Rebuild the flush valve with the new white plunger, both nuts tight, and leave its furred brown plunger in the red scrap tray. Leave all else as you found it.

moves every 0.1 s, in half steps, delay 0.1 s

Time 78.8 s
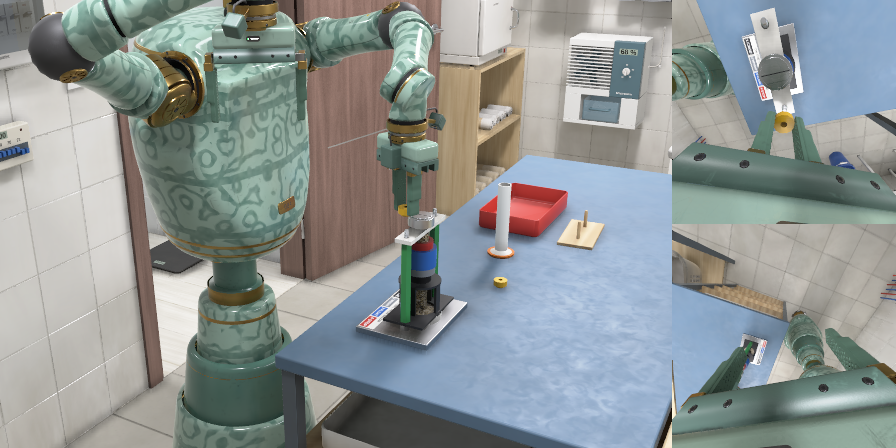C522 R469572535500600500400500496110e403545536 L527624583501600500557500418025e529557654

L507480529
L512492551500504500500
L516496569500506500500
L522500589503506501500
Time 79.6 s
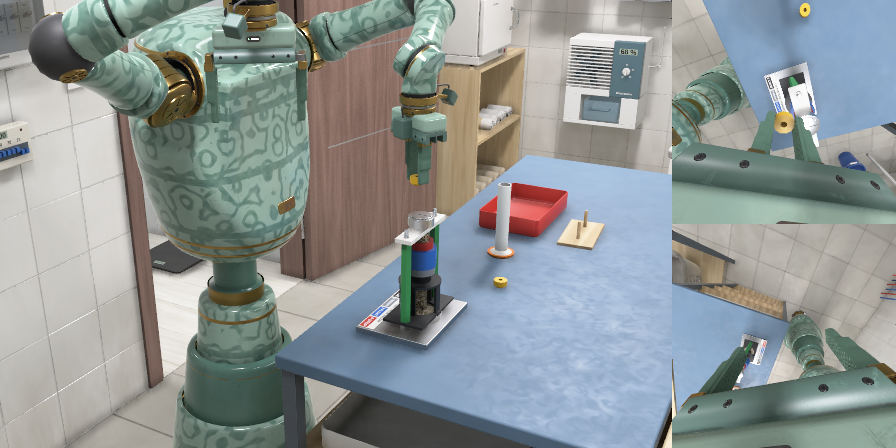C522 R469572535500600500400500496110e403545536 L535621614501600499549499413025e544547680

L525548605503510501500
L523572591503510501500
L518590576502510499500
L515602560500510500500
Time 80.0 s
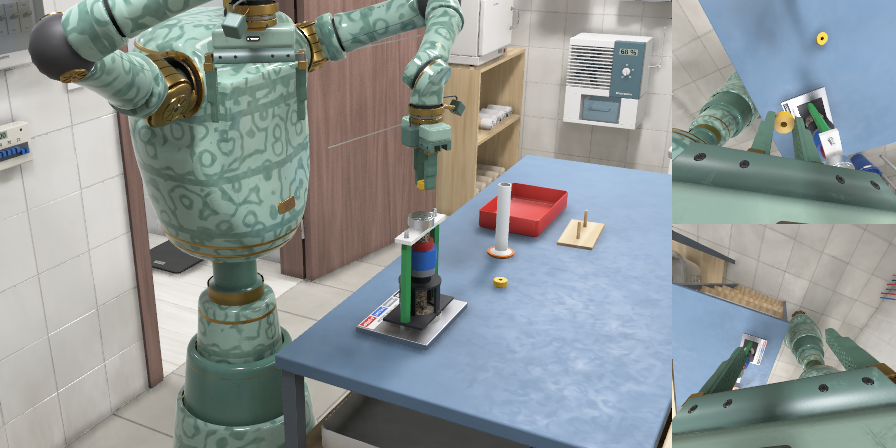C522 R469572535500600500400500496110e403545536 L540634635501600500542500409025e552551699

L511610549500510500500
L510612543500510500500
L511612541499508498500
L510604539499508498500
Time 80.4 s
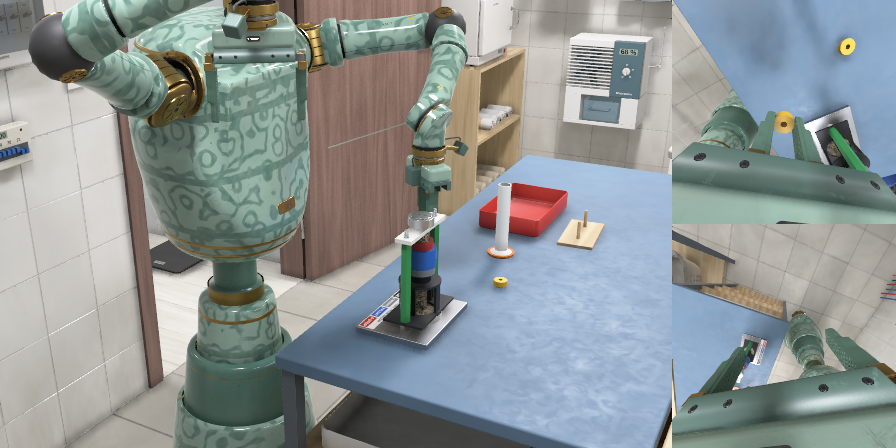C522 R469572535500600500400500496110e403545536 L542658646500600500535500406025e556566706

L507594536500508500500
L507572527
L506554519499504498500
L503544510499502498500
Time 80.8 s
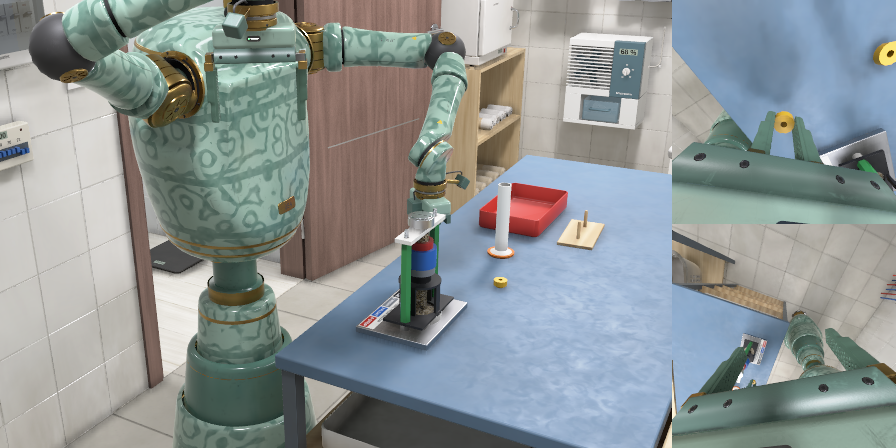C522 R469572535500600500400500496110e403545536 L544676652500600500531500405025e557579710

L499538503
L500522500
hold
hold
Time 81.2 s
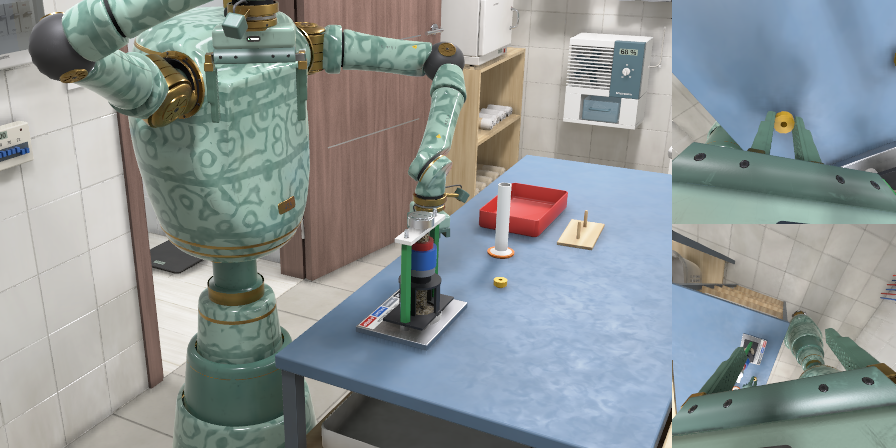C522 R469572535500600500400500496110e403545536 L544683653501600500530500405025e556585709

hold
L500500500
L500504500
L498506501
L498508501
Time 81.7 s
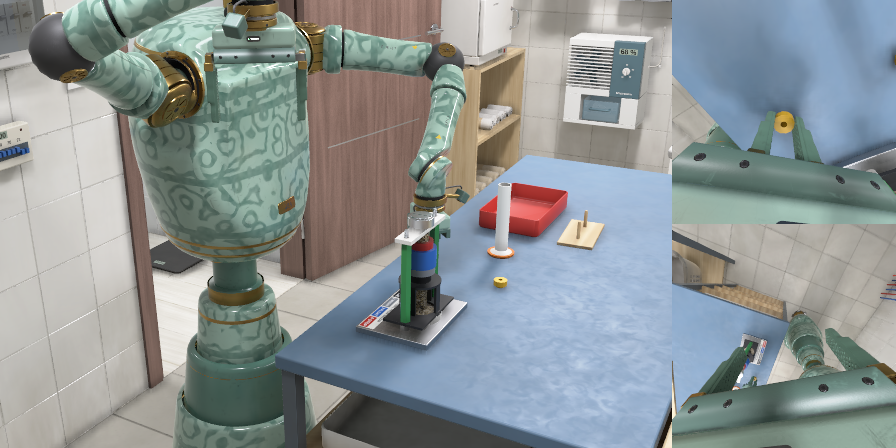C522 R469572535500600500400500496110e403545536 L545684653501600500530500405025e556585709

L501508502
L501508502
hold
L500500500
